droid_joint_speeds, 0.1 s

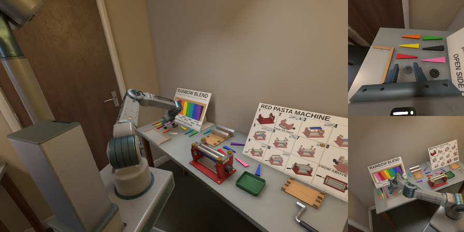R joints -35 71 -56 79 105 81 61, 708 197 836, 18 67 -72, 96 -28 -2, 39. Torso joints 492. Base. Camera -308 -415 1371, 82 42 -38, 41 -91 -13

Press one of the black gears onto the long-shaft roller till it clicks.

[0.03, 0.01, 0.01, -0.06, -0.01, -0.01, 0.03, 0.64, -0.001, 0.000, 0.000, 0.00]
